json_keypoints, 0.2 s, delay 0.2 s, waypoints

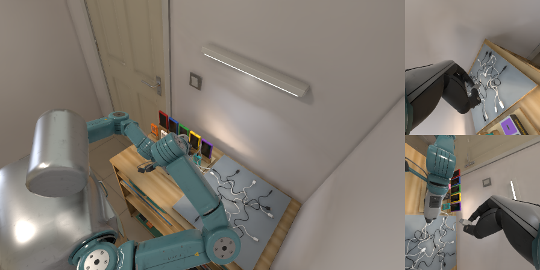R 430 -103 1248, 38 -20 -90, 54 84 5, 2, tips 17 35 124, 17 60 125, 7 45 63. L 444 -43 1018, 43 3 -90, -24 97 -8, 1, tips 18 -34 107, 19 -55 108, 6 -46 62. Base. Camera 128 -465 1843, 49 50 -71, 78 -62 9
{"right": {"points": [383.6, -79.6, 1356.6, 423.7, -112.3, 1247.8, 435.6, -93.7, 1248.8], "thumb": [17.2, 35.3, 124.1], "index": [17.0, 59.8, 125.4], "middle": [6.5, 44.9, 62.9]}, "left": {"points": [392.7, -46.8, 1127.0, 441.3, -33.1, 1017.6, 446.4, -53.3, 1019.3], "thumb": [18.1, -34.2, 106.9], "index": [18.6, -54.9, 108.4], "middle": [6.4, -45.6, 62.3]}, "base": [0.0, 0.0, 0.000]}

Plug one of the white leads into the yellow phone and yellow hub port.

{"right": {"points": [380.3, -52.0, 1389.2, 413.7, -83.7, 1277.9, 425.5, -67.6, 1278.7], "thumb": [19.7, 59.3, 114.1], "index": [20.3, 35.8, 114.8], "middle": [6.5, 44.4, 63.8]}, "left": {"points": [376.5, -66.4, 1060.8, 452.2, -53.2, 968.0, 454.0, -73.9, 968.9], "thumb": [18.4, -46.1, 99.0], "index": [20.5, -46.0, 103.9], "middle": [6.4, -45.5, 62.4]}, "base": [-0.3, 0.1, 0.000]}
